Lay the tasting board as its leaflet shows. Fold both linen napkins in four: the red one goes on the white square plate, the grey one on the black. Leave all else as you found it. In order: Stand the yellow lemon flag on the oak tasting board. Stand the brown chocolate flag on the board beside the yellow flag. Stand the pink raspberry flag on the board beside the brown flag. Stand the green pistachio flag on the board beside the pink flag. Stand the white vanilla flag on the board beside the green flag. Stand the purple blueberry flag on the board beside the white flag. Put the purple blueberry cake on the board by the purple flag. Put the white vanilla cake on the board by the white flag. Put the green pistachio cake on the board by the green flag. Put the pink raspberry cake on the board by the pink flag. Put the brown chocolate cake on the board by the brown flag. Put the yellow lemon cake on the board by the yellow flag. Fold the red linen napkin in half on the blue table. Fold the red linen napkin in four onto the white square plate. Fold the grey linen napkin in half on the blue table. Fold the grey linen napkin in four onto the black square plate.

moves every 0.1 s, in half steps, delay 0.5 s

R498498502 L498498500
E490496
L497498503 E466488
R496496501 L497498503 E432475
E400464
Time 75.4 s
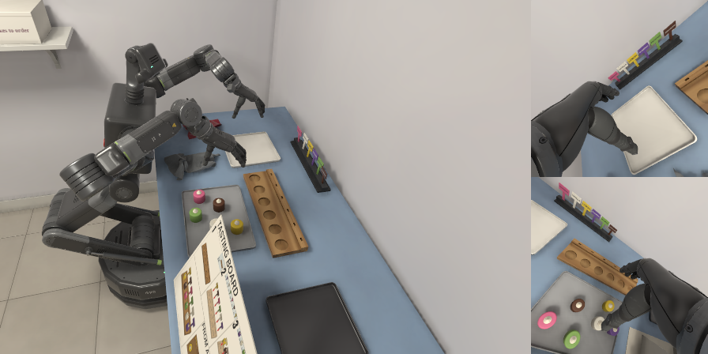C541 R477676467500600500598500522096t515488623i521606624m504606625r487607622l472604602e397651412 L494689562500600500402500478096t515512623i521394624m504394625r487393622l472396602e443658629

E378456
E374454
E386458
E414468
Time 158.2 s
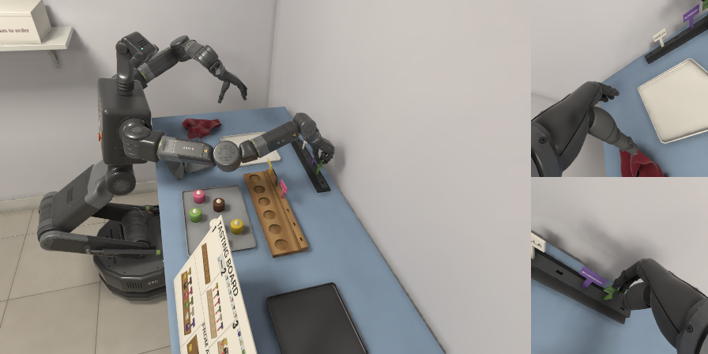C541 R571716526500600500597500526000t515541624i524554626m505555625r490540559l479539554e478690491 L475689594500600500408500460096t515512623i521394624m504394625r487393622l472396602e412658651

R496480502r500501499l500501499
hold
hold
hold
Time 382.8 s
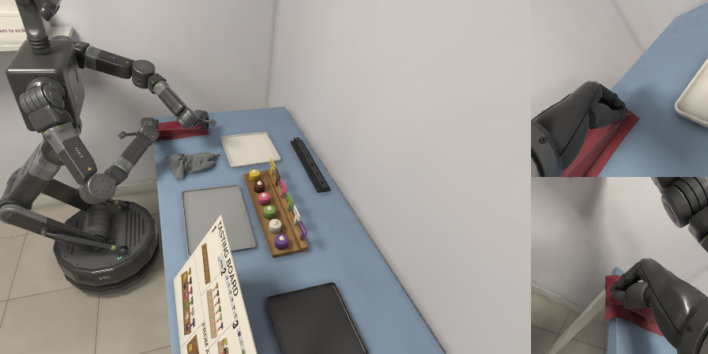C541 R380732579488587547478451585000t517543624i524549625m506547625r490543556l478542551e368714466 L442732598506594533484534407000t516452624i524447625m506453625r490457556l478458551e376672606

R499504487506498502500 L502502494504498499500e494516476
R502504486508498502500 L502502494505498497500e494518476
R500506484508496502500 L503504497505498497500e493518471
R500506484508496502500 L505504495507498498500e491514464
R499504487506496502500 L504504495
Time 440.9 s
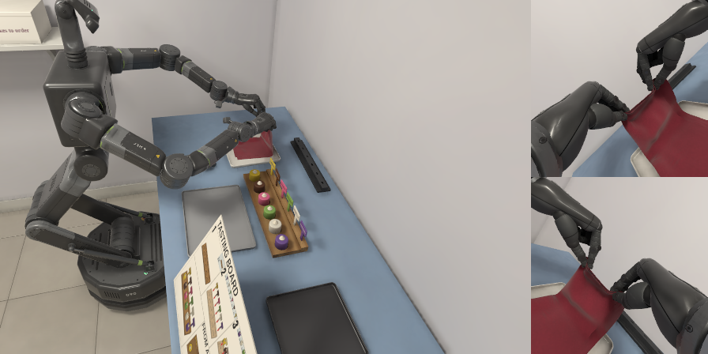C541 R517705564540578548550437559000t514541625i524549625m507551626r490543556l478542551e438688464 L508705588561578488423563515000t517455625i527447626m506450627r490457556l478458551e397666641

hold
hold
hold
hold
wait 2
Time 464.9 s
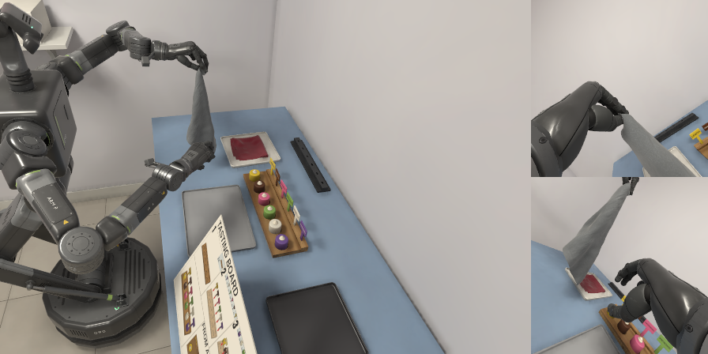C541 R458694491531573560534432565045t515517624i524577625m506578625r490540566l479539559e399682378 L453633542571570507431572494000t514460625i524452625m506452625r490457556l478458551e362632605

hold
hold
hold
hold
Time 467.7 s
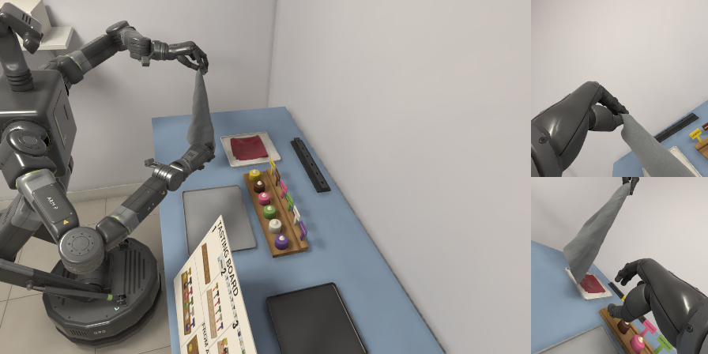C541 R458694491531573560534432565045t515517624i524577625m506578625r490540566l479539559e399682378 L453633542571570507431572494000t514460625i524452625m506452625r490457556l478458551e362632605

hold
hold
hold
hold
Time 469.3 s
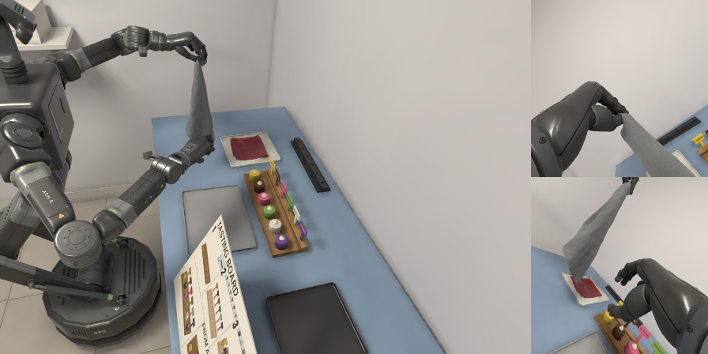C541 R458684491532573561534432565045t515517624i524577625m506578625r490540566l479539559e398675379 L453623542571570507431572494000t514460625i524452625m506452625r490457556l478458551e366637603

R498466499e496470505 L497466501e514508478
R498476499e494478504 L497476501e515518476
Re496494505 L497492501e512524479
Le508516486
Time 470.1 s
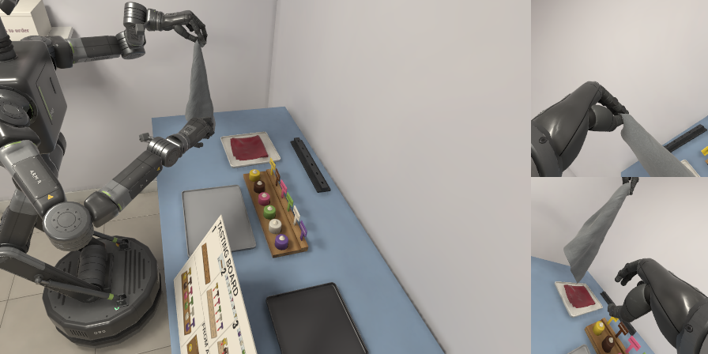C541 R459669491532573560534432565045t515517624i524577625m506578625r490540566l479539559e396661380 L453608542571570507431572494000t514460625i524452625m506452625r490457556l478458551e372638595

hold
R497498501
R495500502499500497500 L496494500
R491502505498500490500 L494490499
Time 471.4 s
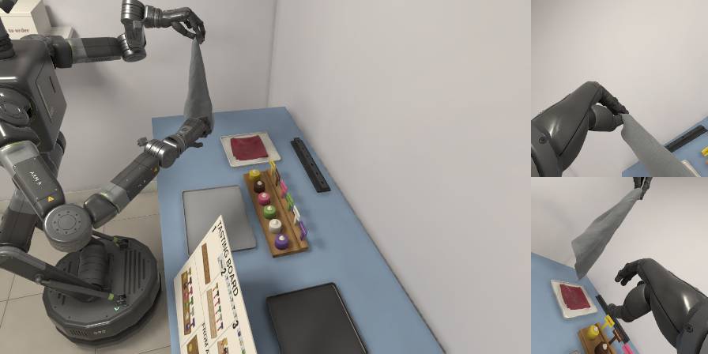C541 R457671493541569560523429566045t515517624i524577625m506578625r490540566l479539559e394665381 L452605542571570507431572494000t514460625i524452625m506452625r490457556l478458551e373638594

R482514516497498466500 L486478498
R481516518497496466500 L487478499
R484514517496496463500 L487480499
R484516517496498463500 L489482500
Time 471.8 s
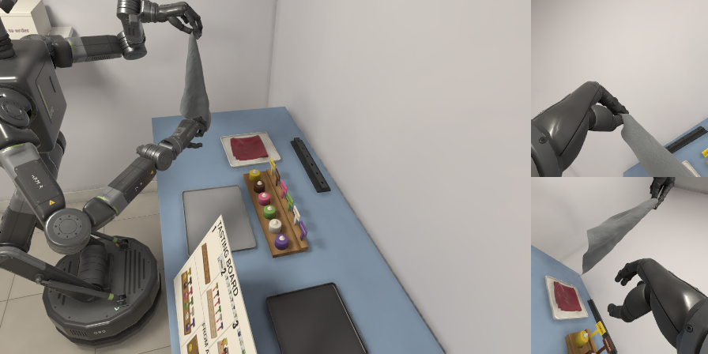C541 R455673496553561559507427568045t515517624i524577625m506578625r490540566l479539559e392670383 L449601542571570507431572494000t514460625i524452625m506452625r490457556l478458551e374635593

R483516519496498463500 L490484498
R483516519496496463500 L492488499
R483516519495496461500
R484516517496498463500
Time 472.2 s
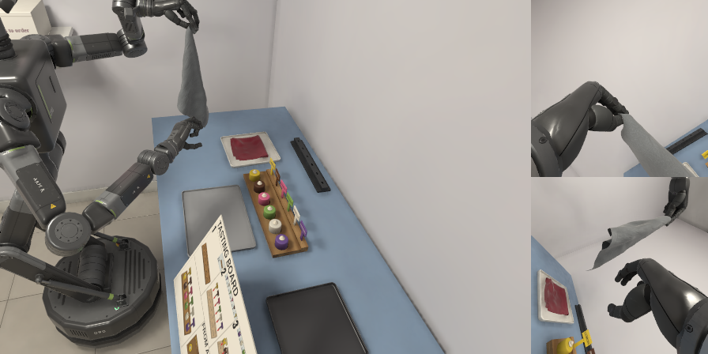C541 R452675499565547559488429570045t515517624i524577625m506578625r490540566l479539559e389675385 L447596541572569506431572493000t514460625i524452625m506452625r490457556l478458551e375632593

R483518519496498463500 L497498501
R484516517496496463500
R484516517496496463500
R486516518496498463500
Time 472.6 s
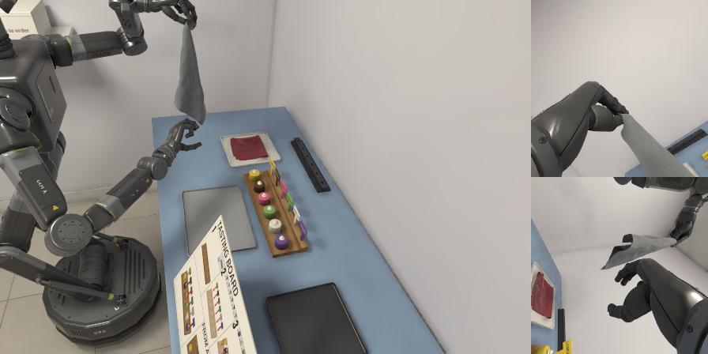C541 R449678503575530560469437571045t515517624i524577625m506578625r490540566l479539559e387679387 L446594541572570506431572493000t514460625i524452625m506452625r490457556l478458551e376630592

R486516518496498463500
R486516516496498465500
R486512516497496468500
R489512515497498468500
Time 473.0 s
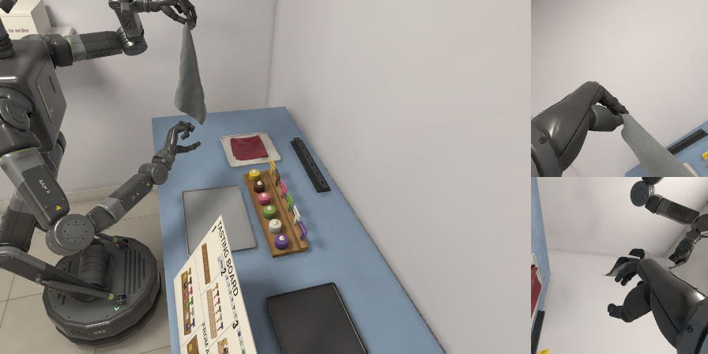C541 R447682506579511560452449572045t515517624i524577625m506578625r490540566l479539559e386683390 L446593541572570506431572493000t514460625i524452625m506452625r490457556l478458551e376630592

R489512515497498468500e508502517
R490514513498498471500
R490510513497498472500
R490510513496498474500
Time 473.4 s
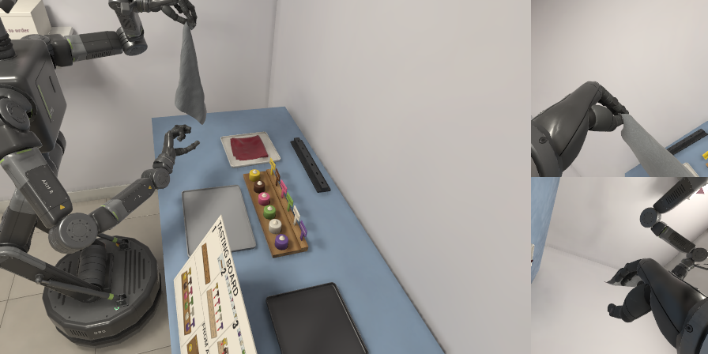C541 R444685510578492562440465572045t515517624i524577625m506578625r490540566l479539559e386686394 L446593541572570506431572493000t514460625i524452625m506452625r490457556l478458551e376630592

R491508511498498475500
R491508509499498478500
R492508508497498481500
R495504507498498486500
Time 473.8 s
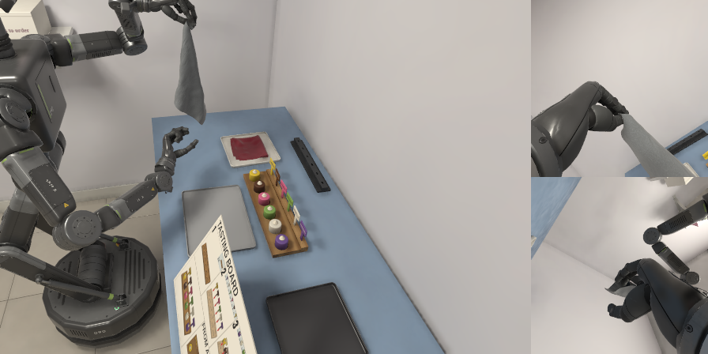C541 R442687513574476563433481571045t515517624i524577625m506578625r490540566l479539559e387687398 L446593541572570506431572493000t514460625i524452625m506452625r490457556l478458551e375630592

hold
hold
hold
hold
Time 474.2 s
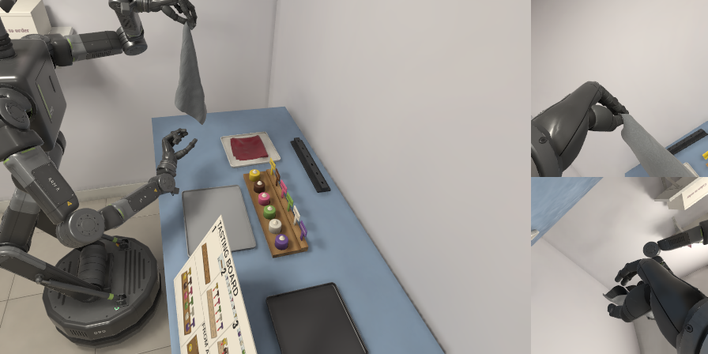C541 R440689516568465565429495571045t515517624i524577625m506578625r490540566l479539559e387688401 L446594541572570506431572493000t514460625i524452625m506452625r490457556l478458551e375630592

hold
R499498497
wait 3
R496492500500508500500
R491484500501514498500
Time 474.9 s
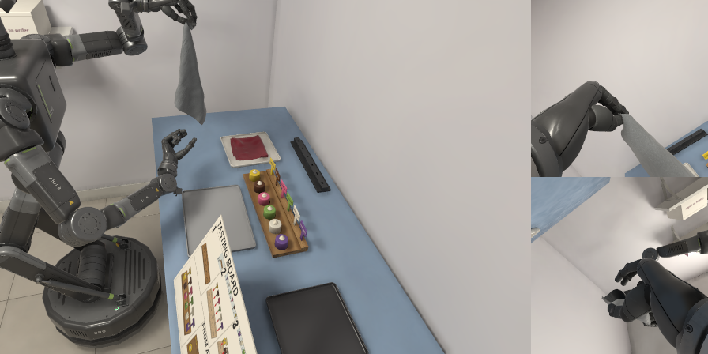C541 R440690517565461566429500570045t515517624i524577625m506578625r490540566l479539559e388688402 L446593541572570506431572493000t514460625i524452625m506452625r490457556l478458551e375630592

R488478503501520498500
R486474502501524498500
R485472504503524499500
R488474503501524498500
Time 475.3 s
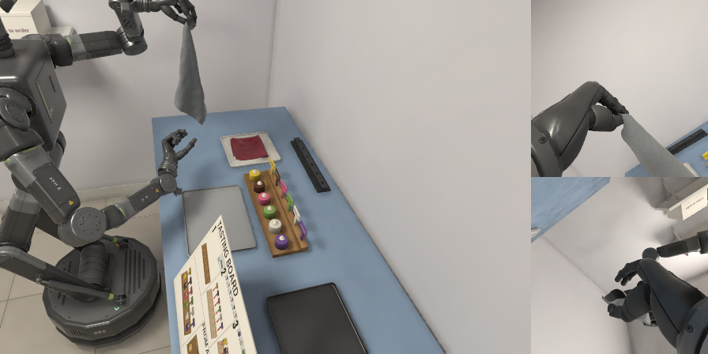C541 R440689516565461565429500570045t515517624i524577625m506578625r490540566l479539559e388688402 L446593541572570506431572493000t514460625i524452625m506452625r490457556l478458551e375630592

R489476504501522498500
R491480500501518498500
R494488499500510500500
R496496498500504500500
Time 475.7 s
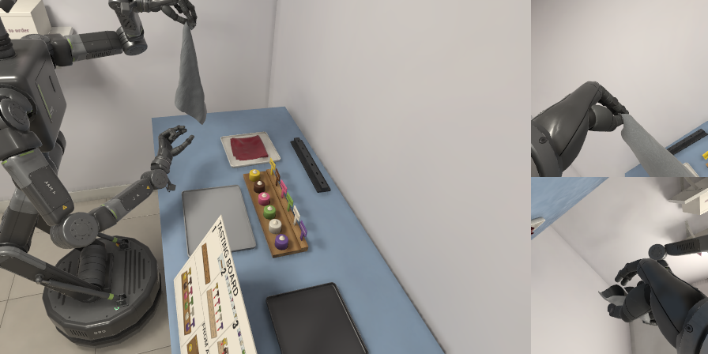C541 R438685516574460555440500580045t515517624i524577625m506578625r490540566l479539559e381693402 L446593541572570506431572493000t514460625i524452625m506452625r490457556l478458551e375630592

hold
R498498499
Rt500502500i500498500m500498500
R504496506500496500500t501507500m500497500
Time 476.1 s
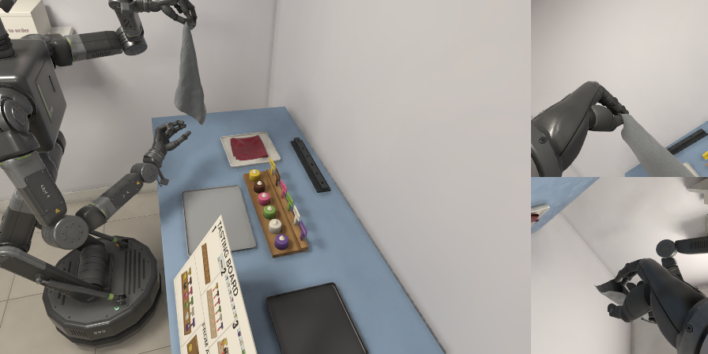C541 R437681517580459544452500588045t515517624i524577625m506578625r490540566l479539559e371699406 L446593541572570506431572493000t514460625i524452625m506452625r490457556l478458551e375630592

R510496511500492500500t500501500m500499500
R518496514500490500500t500507499i500497500m500497500r500500499
R521496516500488500500t500498500i500500501m500500501r500500501
R525496518500486500500i500501500r500500501
R526494520500484500500m500501500
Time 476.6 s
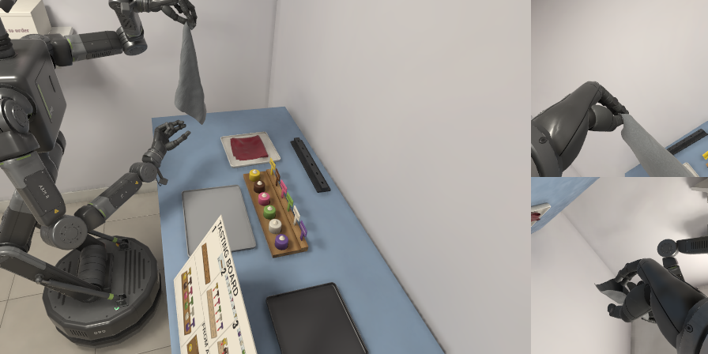C541 R437681516581460543453500588045t515517624i524576625m506577625r490540566l479539559e370700406 L446594541572570506431572493000t514460625i524452625m506452625r490457556l478458551e375630592

R525494522500484500500
R525494522500484500500
R524494519500484500500
R522494519500486500500
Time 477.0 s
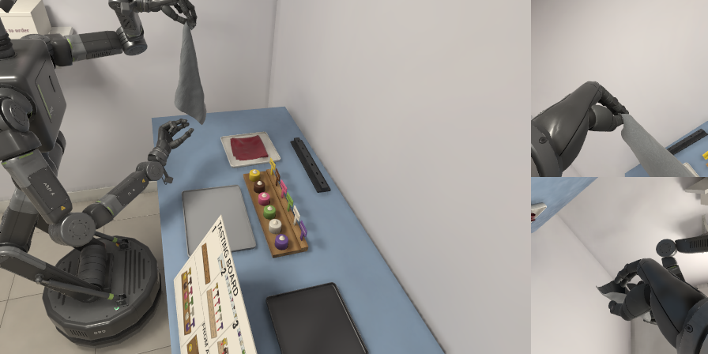C541 R440680520578460548447500585037t515522624i524574625m506574625r490540566l479539559e377697407 L446594541572570506431572493000t514460625i524452625m506452625r490457556l478458551e375630592

R519496517500488500500
R514496513500490500500
R508496506
hold
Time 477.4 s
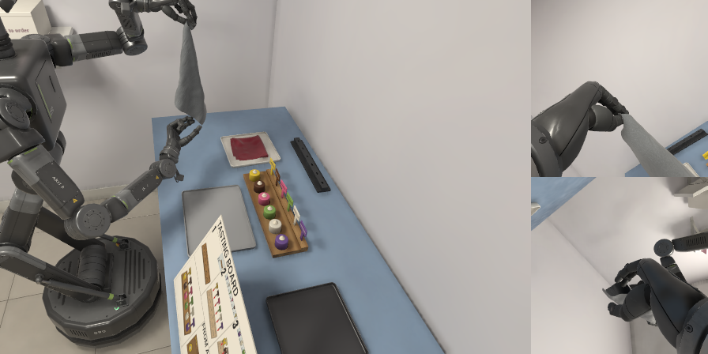C541 R445680525572459557438500578041t515519624i524575625m506575625r490540567l479539559e389691409 L446594541572570506431572493000t514460625i524452625m506452625r490457556l478458551e375630592

hold
hold
Rt500505500i500495500m500495500
Rt500510500i500490500m500489500
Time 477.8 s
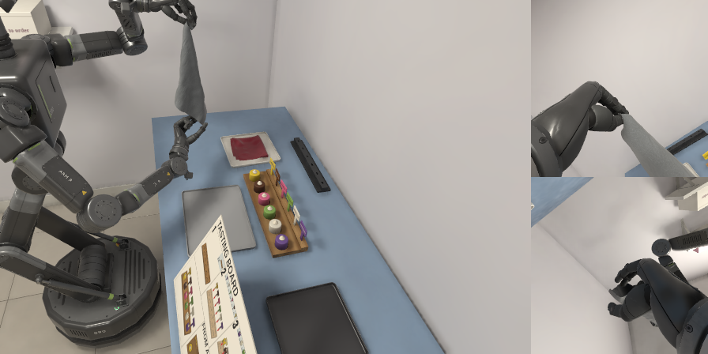C541 R450679528566459563431500572041t515519624i524575625m506575625r490540567l479539559e396686413 L446594541572570506431572493000t514460625i524452625m506452625r490457556l478458551e375630592

Rt500504500i500499500m500498500r500500499
Rt501515497i499494499m500494498r500500497l500500498
Rt500502500i500496500m500496500r500500499l501500500
Rt499501501i500497501r500500501l500500501
Rt499497501i500501500m500501500l500500501
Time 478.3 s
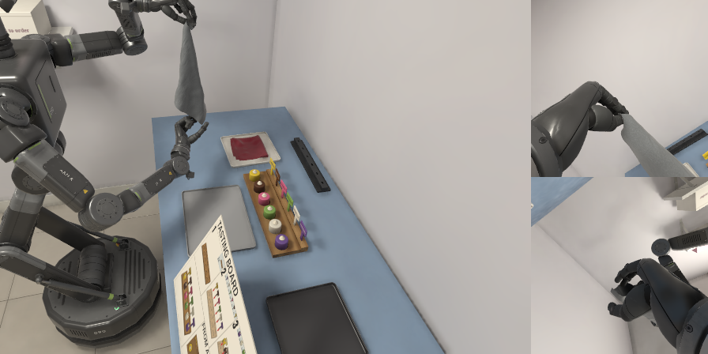C541 R450679529566459563431500572039t515520624i524574625m506574625r490540567l479539559e396685413 L446593541572569506431572493000t514460625i524452625m506452625r490457556l478458551e375630592

Rt501514496i499494498m500494497r500500499l500500499
R500496500t500500501i500498500m500499500r499500500l501500500
Rt500496501m500501501r500500501
Rm500503502r500500501l500500501
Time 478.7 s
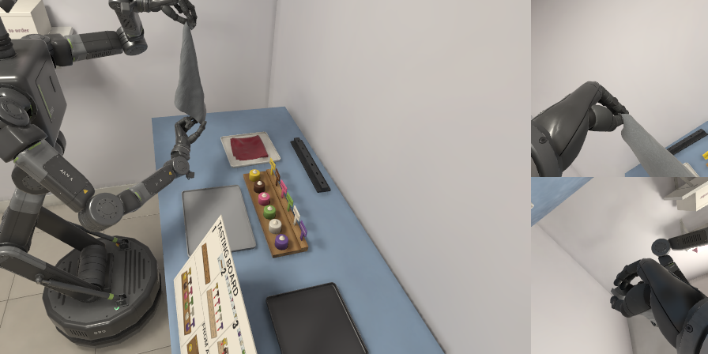C541 R450679529566459563431500572018t516532623i523566625m506566624r490540565l479539558e396685413 L446594541572570506431572493000t514460625i524452625m506452625r490457556l478458551e375630592

R498496499t500497500
Rt500505500i500495500m500495500
Rt500505500
Rt500505500i500495500m500495500
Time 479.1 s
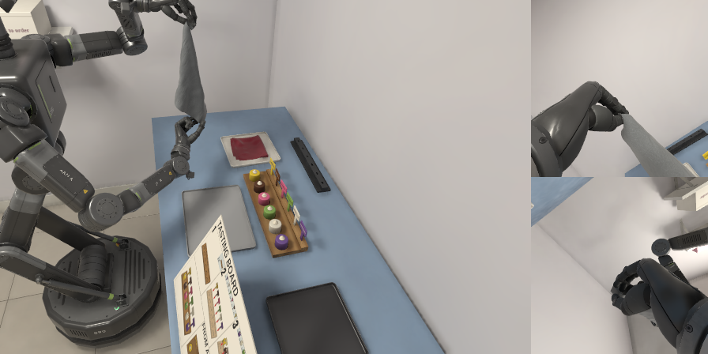C541 R450679529566460563431500572010t516537623i523563624m506562624r490540565l479539559e396685413 L446594541572570506431572493000t514460625i524452625m506452625r490457556l478458551e375630592

Rt500504500i500495500m500495500
Rt500504500i500495500m500495500
Rt500504500i500494500m500495500
Rt500504500i500494500m500495500
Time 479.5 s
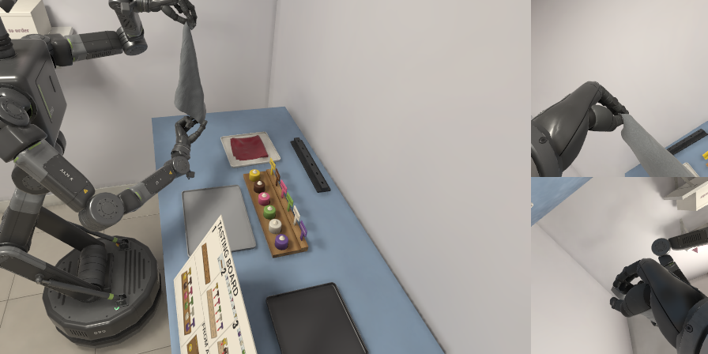C541 R450679529566459563431500572018t515530624i523563625m506563625r490540566l479539560e397685413 L446594541572570506431572493000t514460625i524452625m506452625r490457556l478458551e375630592

Rt500504500i500494499m500495500
Rt500505500i500494499m500495500
Rt500506500m500495500
hold
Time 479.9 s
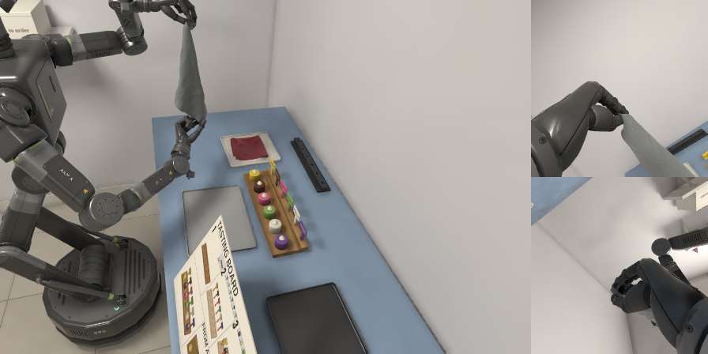C541 R450679529566459563431500572004t515537624i523556626m506556625r490540566l479539560e397685413 L446593541572570506431572493000t514460625i524452625m506452625r490457556l478458551e375630592

Rt501517494i497493497m499491495r500500499l500500499
Rt503530486i495486494m498485490r500500497l501500497
Rt505539479i493481491m497480487
Rr500500497l501501497
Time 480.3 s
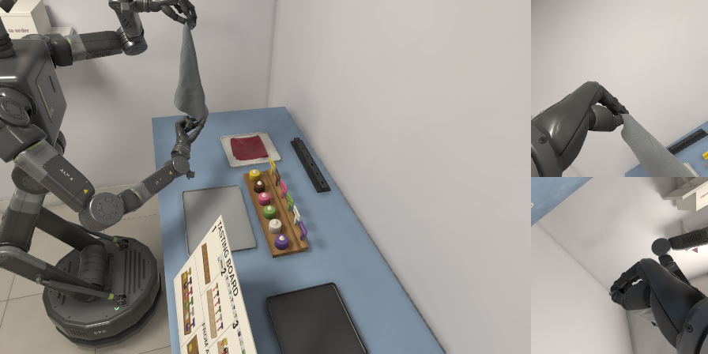C541 R450679529566459563431500572000t515539625i524551626m507551626r490540566l479539560e397685413 L446594541572570506431572493000t514460625i524452625m506452625r490457556l478458551e375630592

Rr500500497l501500497
Rt505536480i493484492r500500497l500500498
Rr500500497l500500498
Rr500500497l500500498
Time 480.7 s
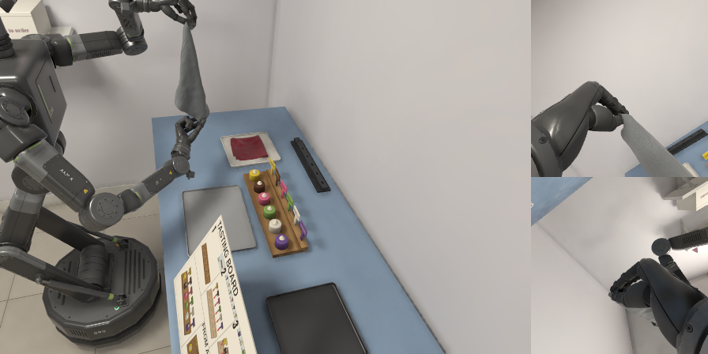C541 R450679529566459563431500572000t515540626i525550625m507550627r490540565l479539559e397685413 L446593541572570506431572493000t514460625i524452625m506452625r490457556l478458551e375630592

Rl500501498
Rr500501498l500501498
hold
Rr500501499l500501499
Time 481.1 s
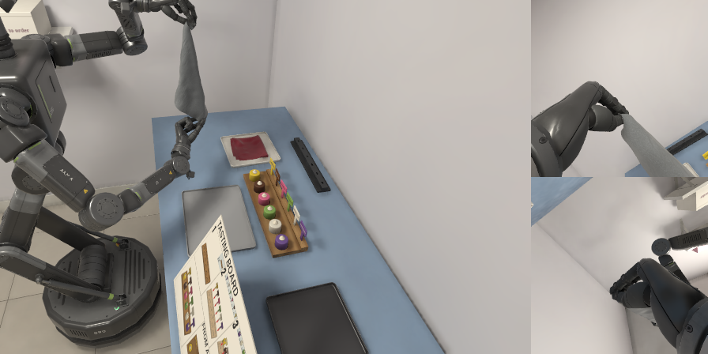C541 R450679529566459563431500572000t515542625i525548625m506550626r490540561l479539555e397685413 L446594541572570506431572493000t514460625i524452625m506452625r490457556l478458551e375630592

Rr500501499
Rl500501499
Rr499501499
Rr499501499
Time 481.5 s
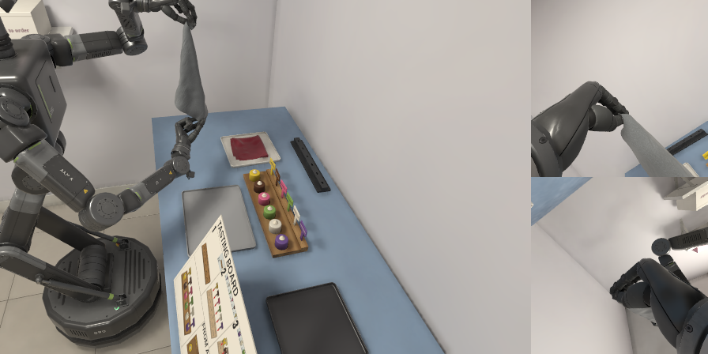C541 R450679529566459563431500572000t515542625i525548625m506550626r490540558l479540552e397685413 L446594541572570506431572493000t514460625i524452625m506452625r490457556l478458551e375630592

R495496498501498503500r499501499 L500498500500502500500
R488490493501498512500r500501499 L504502502500504500500
R481486487501498518500 L505504502500506500500
R478482486502498521500r500501500 L507506503500508500500
R476480485503498523500 L509506504500510500500
R474480484504498526500 L511508505500510500500
R472480483505498528500 L511508505500512500500
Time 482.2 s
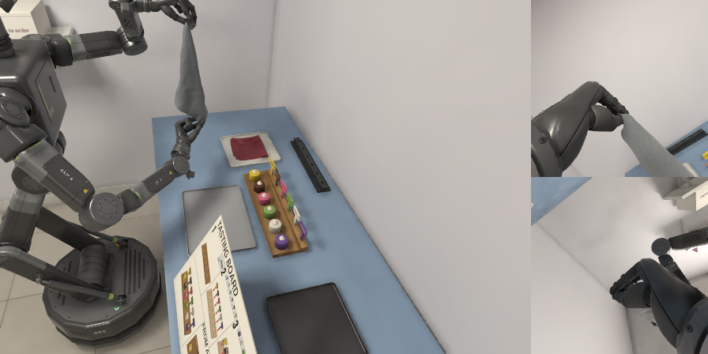C541 R450679529566460564430499572000t515542625i525548625m506550626r490542556l478542551e397685413 L446593541572570506431572494000t514460625i524452625m506452625r490457556l478458551e375630592

R471476483504498530500 L511510505500512500500
R469474482504498530500 L513510506500512500500
R469472482503498532500 L514510504500512500500
R469470480504498535500 L515512505501514503500
